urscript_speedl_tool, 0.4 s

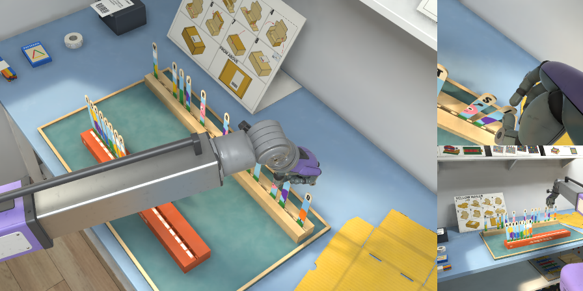R 191 953 701, -7 100 -1, 85 7 52, 0, tips 17 34 104, 18 62 105, 6 36 87, -8 31 79, -18 32 70. Base. Camera 1101, 3 77 64, 100 -4 0

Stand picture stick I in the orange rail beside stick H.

speedl(in_tool([0.002, 0.001, 0.011, 0.00, 0.00, 0.00]), a=5)
rq_move(255)
set_thumb([0.000, 0.004, 0.001])
set_index([0.002, -0.015, -0.003])
set_middle([0.000, 0.000, 0.000])
set_ring([0.000, 0.000, 0.000])
set_little([0.000, 0.000, 0.000])
set_base([0.000, 0.000, 0.000])
